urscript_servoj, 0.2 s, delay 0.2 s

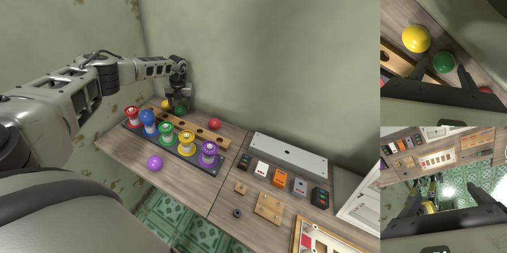R joints 13 124 20 122 -43 97 -143, 265 -305 1211, 0 0 -100, 0 -100 0, 110. L joints 76 43 -92 50 -93 72 -142, 564 401 858, 5 3 -100, 50 -87 0, 70. Torso joints 443. Base. Head 33 46. Camera 108 44 1317, 58 38 -72, 55 -84 0
servoj([0.2259, 2.1654, 0.3487, 2.1215, -0.7592, 1.6993, -2.4957]) # right
rq_move(0) # right
servoj([1.3321, 0.7488, -1.6012, 0.8729, -1.6218, 1.2631, -2.4792]) # left
rq_move(92) # left
set_torso([0.443])
set_base([0.000, 0.000, 0.0000])
set_head([0.5778, 0.7984])

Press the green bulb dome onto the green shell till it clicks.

servoj([1.2956, 0.7246, -1.6011, 0.8299, -1.6205, 1.2247, -2.4966]) # left
set_head([0.5768, 0.7982])
